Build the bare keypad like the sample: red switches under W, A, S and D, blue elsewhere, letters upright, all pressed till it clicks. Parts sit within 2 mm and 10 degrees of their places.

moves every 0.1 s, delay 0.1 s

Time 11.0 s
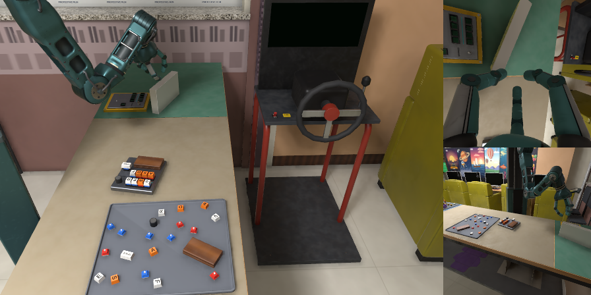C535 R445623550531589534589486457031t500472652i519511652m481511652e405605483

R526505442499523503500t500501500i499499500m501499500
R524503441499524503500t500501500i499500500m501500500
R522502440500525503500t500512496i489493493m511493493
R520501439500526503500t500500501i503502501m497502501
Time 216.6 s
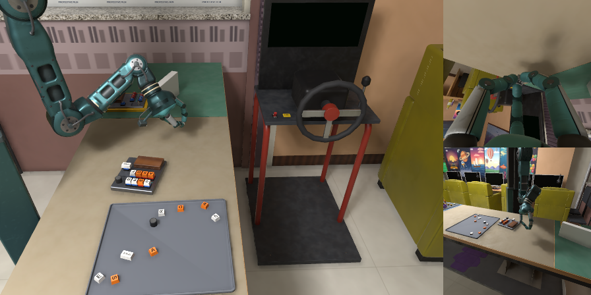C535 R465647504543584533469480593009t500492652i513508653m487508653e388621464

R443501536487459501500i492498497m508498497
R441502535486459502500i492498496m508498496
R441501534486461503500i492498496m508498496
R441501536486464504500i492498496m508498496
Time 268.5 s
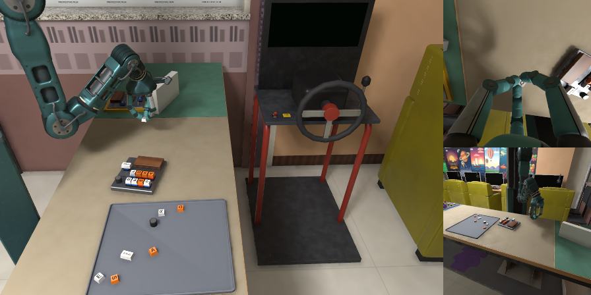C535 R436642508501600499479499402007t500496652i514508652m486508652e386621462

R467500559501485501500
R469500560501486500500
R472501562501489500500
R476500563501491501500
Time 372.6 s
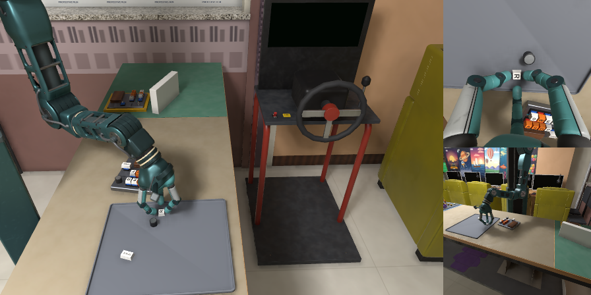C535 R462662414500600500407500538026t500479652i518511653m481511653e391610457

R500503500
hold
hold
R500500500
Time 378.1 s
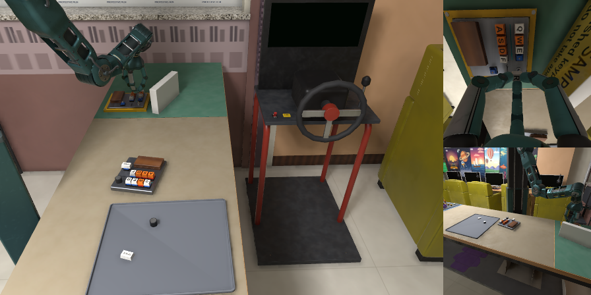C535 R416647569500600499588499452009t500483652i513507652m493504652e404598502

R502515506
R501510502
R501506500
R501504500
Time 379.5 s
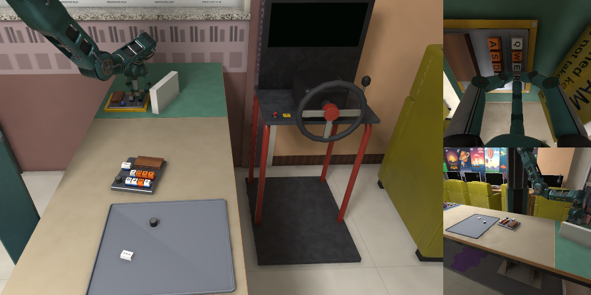C535 R417656573500600500589500454009t500483652i513507652m493504652e405596505

R500503500
R500502500
hold
hold
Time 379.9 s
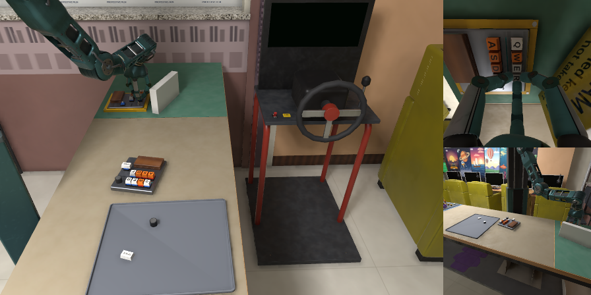C535 R417657573500600500589500454009t500483652i512507652m493504652e405596505

Rt500503499i497498498m501499499
Rt500501500i500500501m501500500
Rt500499500i501501500m499500500
Rt500498500i501501500m498501500
Rt500497500i502501500m498501500
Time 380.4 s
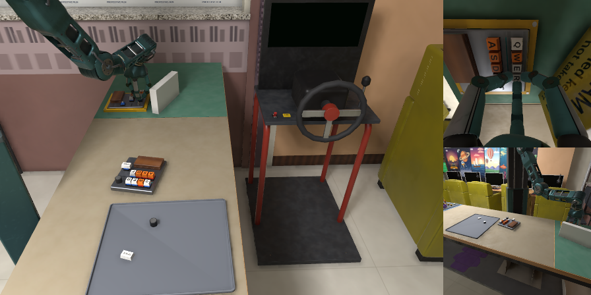C535 R417657573500600500589500454012t500482653i514508653m493504653e405596505

Ri502501500m498501500
Rt500498500m498501500
Rt500500499m498501500
R500497500t500502500m494504500
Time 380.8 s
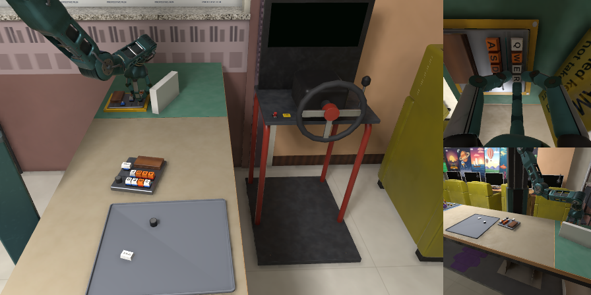C535 R417658573500600500589500454016t500479653i515509653m490506652e405596505

R500493500
R500491500
R500492500
R500495500
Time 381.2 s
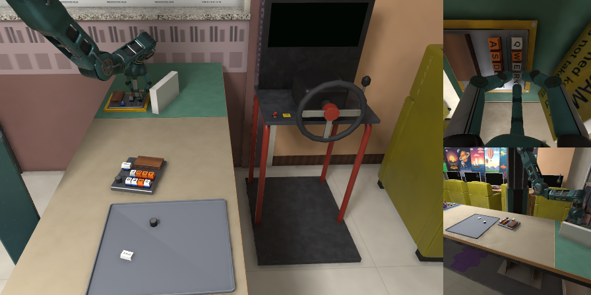C535 R417655573500600500589500454019t500482653i516509653m485509652e405596505

R500497500
hold
hold
hold
R499500503t500505500i495497500m504497500
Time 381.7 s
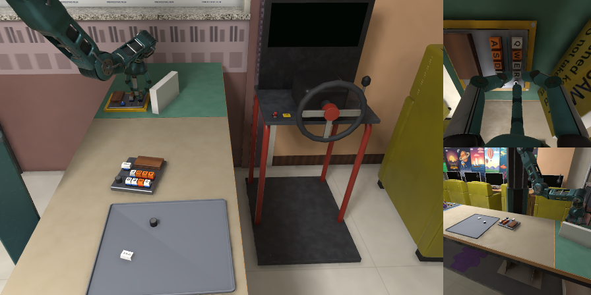C535 R417654573500600500589500454020t500482653i516509653m485509652e405596505

R499501505
R499501505t500506500m505497500
Rt500506500i495497500m505497500
R500501500t500505500i495497500m505497500
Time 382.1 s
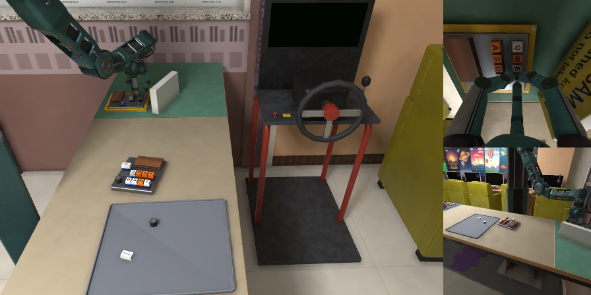C535 R417654574500600500589500454009t500487653i511506653m489506653e405595506

R500502499t500506500i495497500m505497500
R500505499t500505500i495497500m505497500
R500507500t500508496i490494494m510494494
R500510500t500509495i490494493
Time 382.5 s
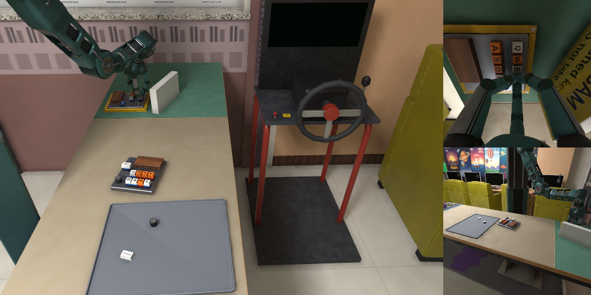C535 R417655574500600500589500454000t500492654i507504653m492504654e405595506

R500513499t500509494i489494493m512493492
Rt500510494i489494493m513493492
R500512500t500511494i488493493m514492491
Rt500512494i487493492m515491491
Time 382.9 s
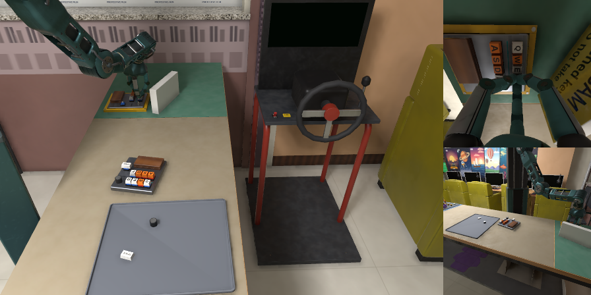C535 R417656574500600501589500454000t500492653i505503652m492505653e405594507

R500511500i487492492m516491490
R500504500t500514493i486492491m517490489
R500497500t500514492i485491490m518489488
R500492500t500515491i484491489m519489487
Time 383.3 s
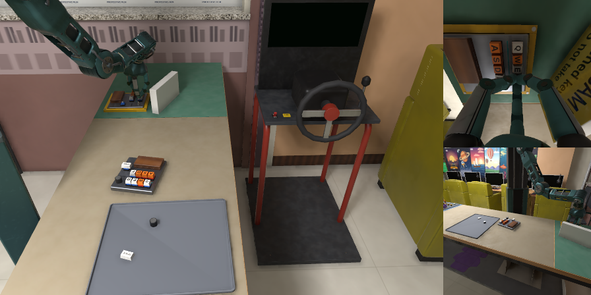C535 R417655574500600500589500454000t500492653i505503651m492504653e405595507

R500489500t500516491i483490488m520489487
Rm519489487
Rt500516491i481489487m520489486
R500500500i480489486m521488485
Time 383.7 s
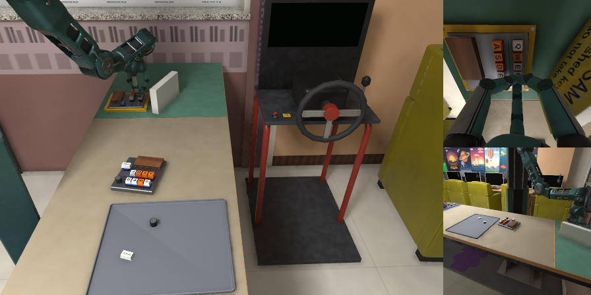C535 R417653574500600500589500454000t500493652i505503652m494504652e405595506

Rt500517490i479488485m522488484
Rt500518489i478488484m522487483
Rt500519489i478487483m523487482
R497497493t500516490i481489485m520488484
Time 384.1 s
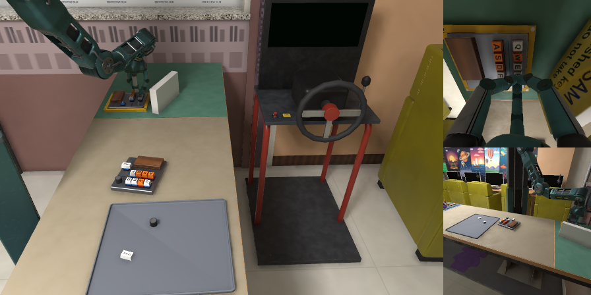C535 R417653574500600500589500454000t500493652i505503652m494504652e405595506

R493494483500499500500t500502496i494497494m507496493
R488493468t500488499i510506500m491505499
R486494455500499500500t500483501i516509502m485509501
R488496444t500485502
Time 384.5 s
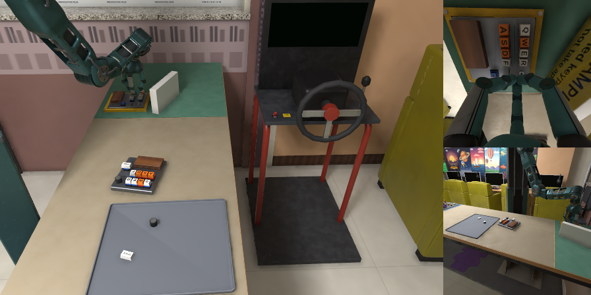C535 R413650566500600500589500455005t500488651i509505650m491505650e403599500

R494498438500501500500t500492501i509505502m491505502
R502500435500504500500t500498500i503502500
R510501435500508500500
R518501436500512499500
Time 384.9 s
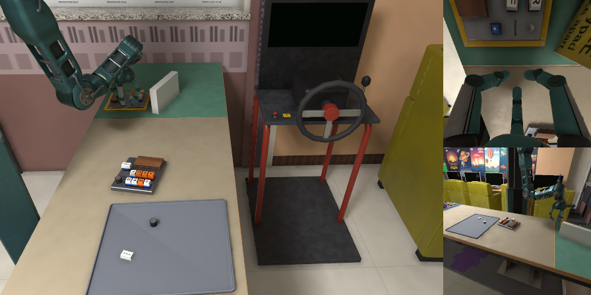C535 R411649541501600501588500452031t500476652i520512653m480512653e395608479

R524501438500516499500t500501500
R530500441500520499500i499500500m501500500
R534500443500523499500
R538500445499525499500
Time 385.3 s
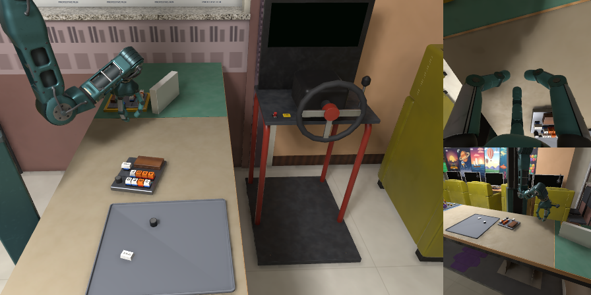C535 R421649516502600503574501433030t500477652i520512652m480512653e386610463

R540501446499527499500
R541501447499529498500
R541501447499529498500
R541500446498528499500
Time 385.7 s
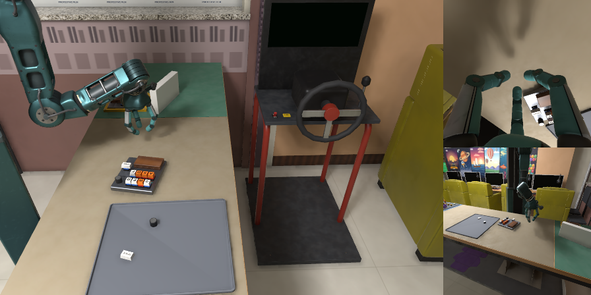C535 R437649494503600502543501410029t500477652i520511652m480511653e381610460

R541500446498527500500
R540501445499526500500
R538501444499525500500
R535500442499524500500
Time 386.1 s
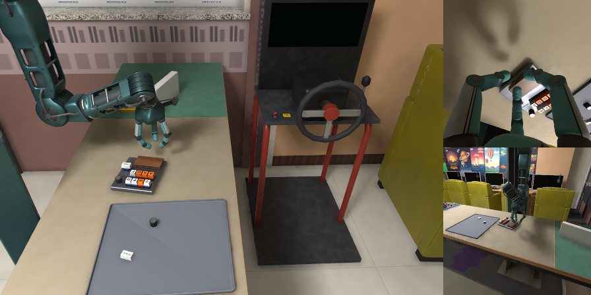C535 R452649472503600501508501400029t500477652i520511652m480511653e387610461

R532500440499522500500
R528500438499521500500
R523500435499520501500
R515500434499520501500
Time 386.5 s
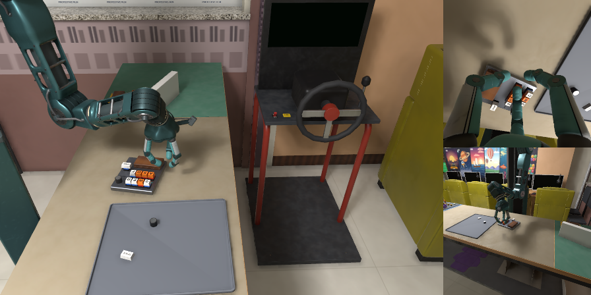C535 R464649448503600500477501403029t500477652i520511652m480511653e398609457

R507500433500520501500
R499502434500520501500
R492504437500519501500
R488507446499516501500
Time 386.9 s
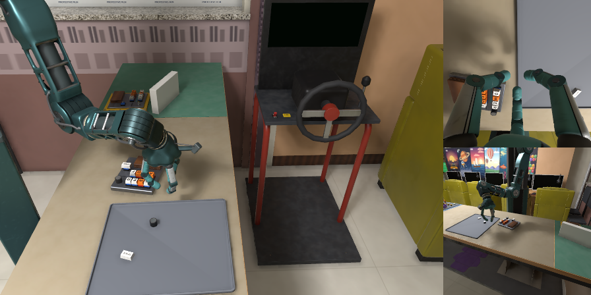C535 R465650421501600501452501412029t500477652i520511652m480511653e405606447

R488508458499512500500
R490510471499508500500
R492512480499506500500
R495512488499504500500
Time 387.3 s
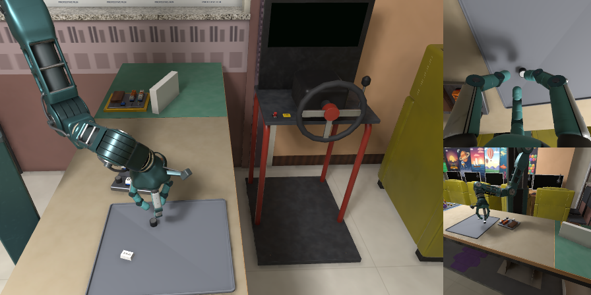C535 R460654406500600501439501421029t500477652i520511652m480511653e405605440

R497510495
R499507499
R500504501
R501502500
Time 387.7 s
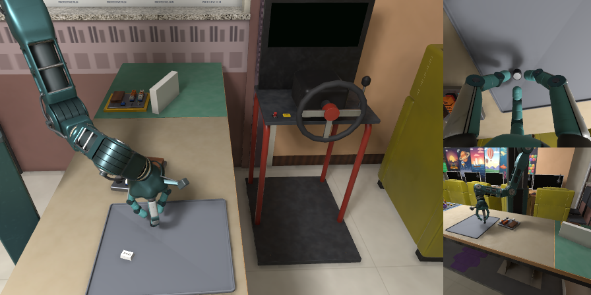C535 R459657403500600500436500423029t500477652i520511652m480511653e404605439

hold
R500501500
hold
hold
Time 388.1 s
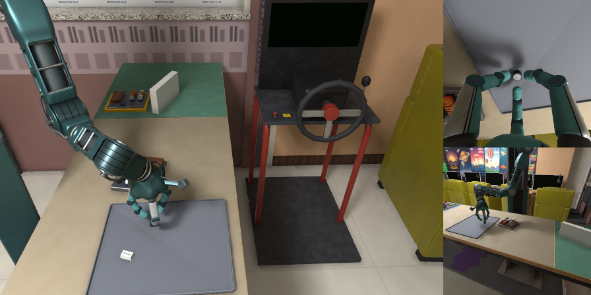C535 R459658403500600500437500423029t500477652i520511652m480511653e405605439

hold
R499501500
R498503500500501501500
R498507500
R499509501
R500510501
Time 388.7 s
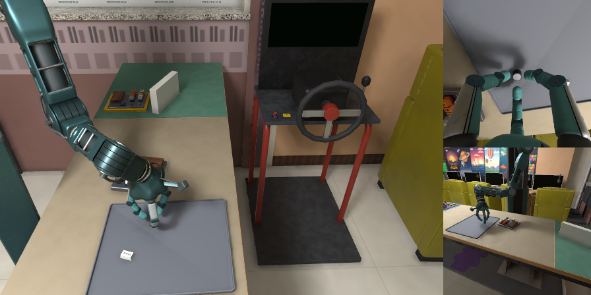C535 R459659403500600500436500423029t500477652i520511652m480511653e404605440

R500509500
R500506500
R500503499
hold
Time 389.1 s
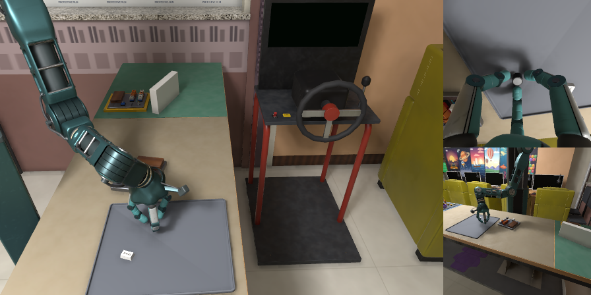C535 R459663404500600500436500423029t500477652i520511652m480511653e404605440

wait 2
Rt500502500i498499500m503498500
Rt500504500i496498500m505497500
Rt500504500i496498500
Rt500504500i496497500m505497500
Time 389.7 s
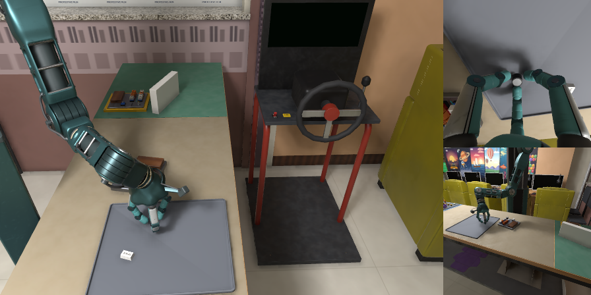C535 R459663403500600500436500423026t500479652i518511653m482510653e404605440

Rt500504500i496497500m505497500
Rt500504500i496497500m505497500
Rt500501500i498499499m502499499
Rt500504498i494497497m506496496
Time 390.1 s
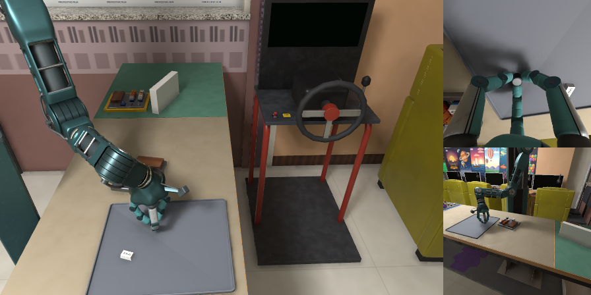C535 R459663403500600500436500423017t500483653i515509653m486508654e404605440

hold
hold
hold
R500498501
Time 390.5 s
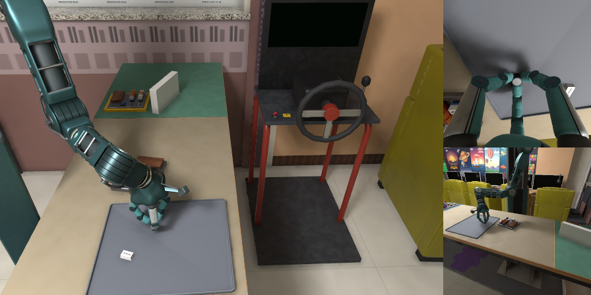C535 R459663403500600500436500423016t500483652i514508653m487508652e404605440

R500495501
R500491500
R501488501500499500500
R504482507500497500500
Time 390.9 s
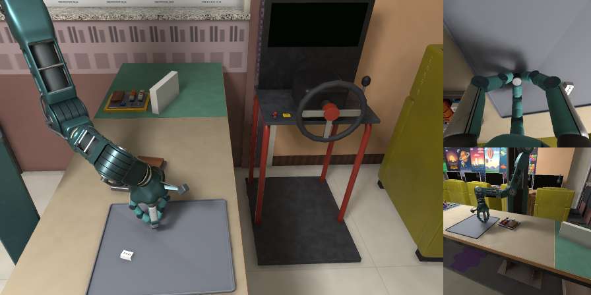C535 R458661404500600500436500423016t500483652i514508653m487508652e404605440

R507477517500495500500
R512477532500490500500
R516480547500486499500
R514487559500482499500
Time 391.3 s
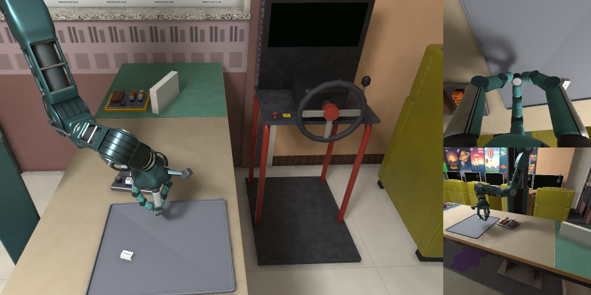C535 R461653410500600500442500419016t500483652i514508653m487508652e405605442

R508494566499481499500
R499498568499480499500
R490499567500480499500
R481500565501480499500
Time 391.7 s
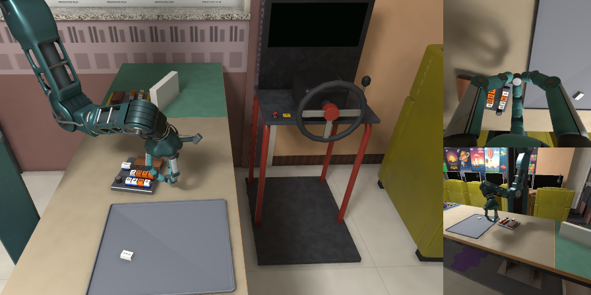C535 R466649436501600498465498406016t500483652i514508653m487508652e403608452

R475500563501480499500
R469500560501479499500
R464500558501477499500
R461501557501475499500
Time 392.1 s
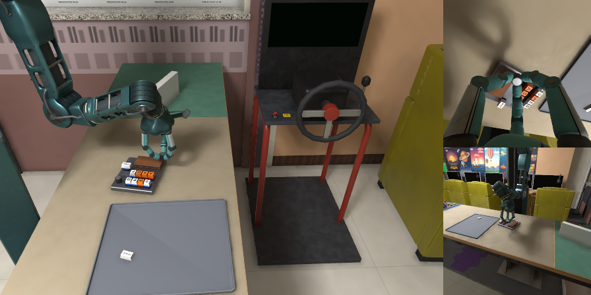C535 R457649462503600498493498400016t500483652i514508653m487508652e392610460

R460501556501474499500
R459500554501472500500
R458500554501470501500
R458500554501469501500i495496497m504497498
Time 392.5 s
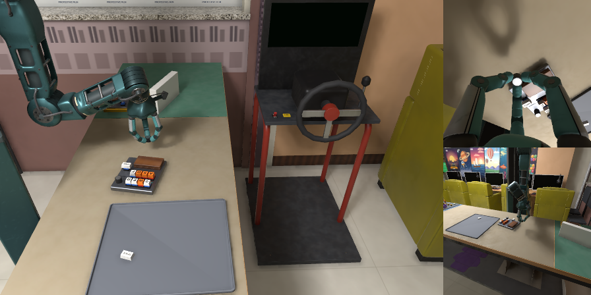C535 R441649485505600499529498404016t500483652i514508653m487508652e380610461

R458501554501469501500
R459501555501470502500
R462501557501472503500
R467500560501475502500
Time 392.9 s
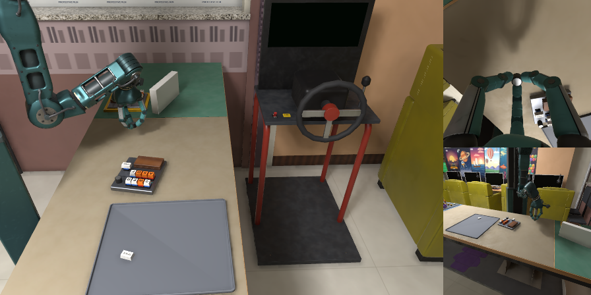C535 R424649507504600501567498426016t500483652i514508652m487508652e381610459

R471500563501479502500
R478500566500484502500
R487500567499488502500
R498501568500493502500
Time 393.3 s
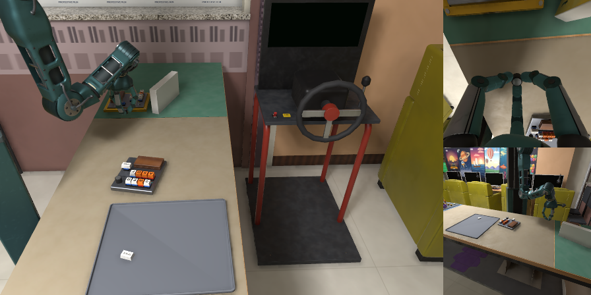C535 R412649532502600501586499449016t500483652i514508652m487508652e391610470

R506503565
R511504552501500501500
R512505539500501501500
R512506527501502501500
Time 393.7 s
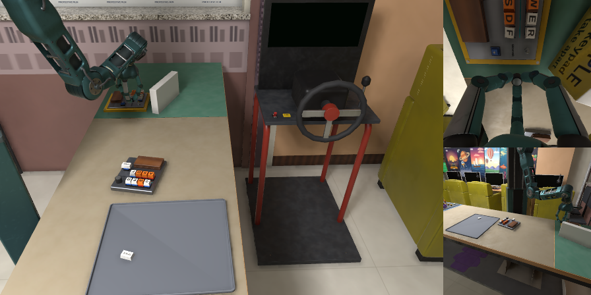C535 R413650557500600499589500455016t500483652i514508652m487508652e400604491

R510508520501502500500
R506509511
R502509504
R501506500
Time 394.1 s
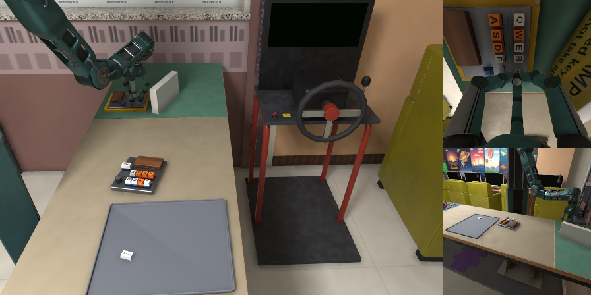C535 R417654565500600499588500453016t500483652i514508652m487508652e403600499

R501504499t500504498i496496498m504497498
Ri496496498m504497498
R500501500i496496498m504497498
Ri496496497m504496498
